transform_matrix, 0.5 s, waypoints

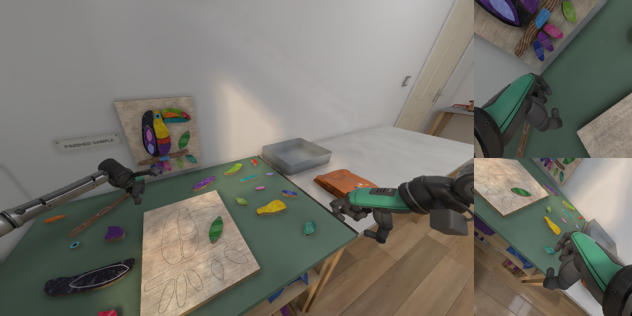R 434 -269 948, 0 0 -100, 77 64 0, 25, tips 16 20 106, 17 75 108, 6 43 74, -10 40 66, -21 39 60. L 639 413 836, -3 7 -100, -94 -35 0, 19, tips 16 -23 106, 17 -70 107, 6 -44 74, -10 -40 66, -21 -39 60. Base. Camera 167 3 1288, 87 4 -48, 4 -100 -1
right matrix: -0.643 0.766 -0.004 0.434 0.766 0.643 0.004 -0.269 0.005 -0.001 -1.000 0.948; gripper: 0.025; thumb: 0.016 0.020 0.106; index: 0.017 0.075 0.108; middle: 0.006 0.043 0.074; ring: -0.010 0.040 0.066; little: -0.021 0.039 0.060
left matrix: 0.344 -0.938 -0.031 0.639 -0.936 -0.346 0.072 0.413 -0.078 0.004 -0.997 0.836; gripper: 0.019; thumb: 0.016 -0.023 0.106; index: 0.017 -0.070 0.107; middle: 0.006 -0.044 0.074; ring: -0.010 -0.040 0.066; little: -0.021 -0.039 0.060
base: 0.000 0.000 0.000

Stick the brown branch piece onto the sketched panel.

right matrix: -0.643 0.766 -0.004 0.434 0.766 0.643 0.003 -0.269 0.005 -0.001 -1.000 0.948; thumb: 0.016 0.020 0.107; index: 0.016 0.074 0.108; middle: 0.006 0.043 0.075; little: -0.022 0.039 0.059
left matrix: 0.881 -0.472 -0.018 0.604 -0.472 -0.882 0.009 0.526 -0.020 0.001 -1.000 0.833; thumb: 0.016 -0.024 0.106; middle: 0.006 -0.043 0.074; little: -0.021 -0.038 0.060
